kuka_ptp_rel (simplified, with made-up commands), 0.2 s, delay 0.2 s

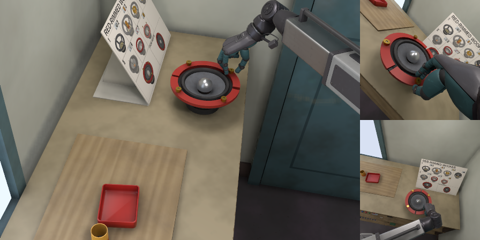R joints 45 84 188 35 -75 -77, 609 -406 114, -2 1 -100, 90 44 -2, 23, tips 15 29 122, 24 66 123, 6 67 123, -9 32 78, -18 32 70. Torso joints 703. Base. Camera 366 818 1059, 23 -68 -70, -92 -37 7

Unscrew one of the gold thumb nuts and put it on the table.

PTP_REL {A1 -3.61, A2 -0.38, A3 -26.9, A4 -16.57, A5 9.77, A6 32.02}
GRIP(23.3)
